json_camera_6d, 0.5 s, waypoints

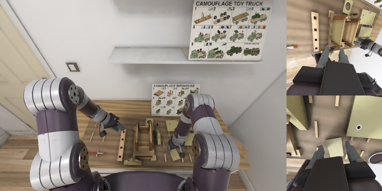R 215 378 790, 0 73 69, 96 -19 20, 69. L -145 205 687, 46 60 65, 88 -28 -37, 33. Base. Camera 864, 0 -73 -69
{"right": {"position": [0.215, 0.378, 0.790], "rotation": [-0.273, -0.660, 0.700, 0.962, -0.186, 0.201], "gripper": 0.069}, "left": {"position": [-0.145, 0.205, 0.687], "rotation": [0.037, -0.752, 0.658, 0.885, -0.282, -0.371], "gripper": 0.033}, "base": [0.000, 0.000, 0.000]}

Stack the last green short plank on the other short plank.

{"right": {"position": [0.214, 0.396, 0.807], "rotation": [-0.273, -0.665, 0.695, 0.962, -0.187, 0.199], "gripper": 0.069}, "left": {"position": [-0.038, 0.207, 0.672], "rotation": [0.012, -0.781, 0.624, 0.711, -0.432, -0.555], "gripper": 0.030}, "base": [0.000, 0.000, 0.000]}
